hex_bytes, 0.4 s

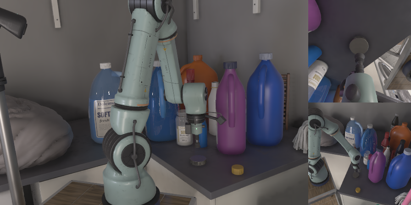R 130 432 1060, 0 100 0, -14 0 -99, 40. Camera 496, -2 23 97, 100 7 0

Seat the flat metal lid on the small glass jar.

80B7EC9DD80D7EA800000
